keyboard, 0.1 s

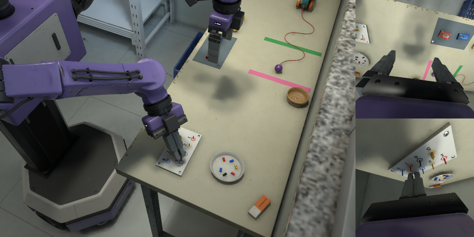R -2 705 406, 34 81 -49, 82 0 57, 5. L 115 584 672, 0 100 0, 43 0 90, 94. Camera 740, 0 81 59, 100 0 0

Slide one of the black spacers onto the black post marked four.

R> f2 x1
